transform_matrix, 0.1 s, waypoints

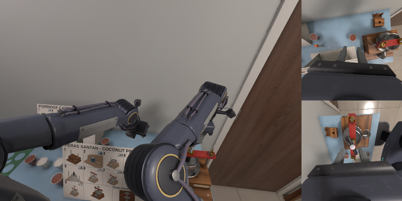R 440 -160 349, 3 -1 -100, -100 -4 -3, 42. L 448 103 320, 37 -10 -92, -26 -97 0, 32. Base. Camera 59 10 802, 80 8 -59, 10 -100 0
right matrix: 0.039 -0.999 0.027 0.440 -0.999 -0.039 -0.006 -0.160 0.007 -0.027 -1.000 0.349; gripper: 0.042
left matrix: 0.893 -0.256 0.370 0.448 -0.237 -0.967 -0.098 0.103 0.383 0.000 -0.924 0.320; gripper: 0.032
base: 0.000 0.000 0.000

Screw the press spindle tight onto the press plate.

right matrix: 0.124 -0.989 0.078 0.445 -0.992 -0.126 -0.018 -0.178 0.028 -0.075 -0.997 0.355
left matrix: 0.893 -0.256 0.370 0.448 -0.237 -0.967 -0.098 0.102 0.383 0.000 -0.924 0.319
